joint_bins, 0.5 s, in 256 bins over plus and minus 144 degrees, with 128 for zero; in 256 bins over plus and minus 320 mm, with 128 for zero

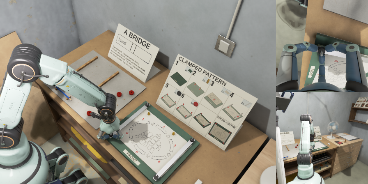R joints 37 13 118 12 40 -33, 313 -244 33, 0 1 -100, 98 -21 0, 23, tips 0 -21 131, 16 9 131, -17 9 132. Torso joints 149. Base. Camera -45 -781 1147, 44 45 -78, 72 -70 1

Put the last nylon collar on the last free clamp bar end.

126 125 124 126 135 122 71 128 125 128 131 130 128 125 130 128 128 128 128 128
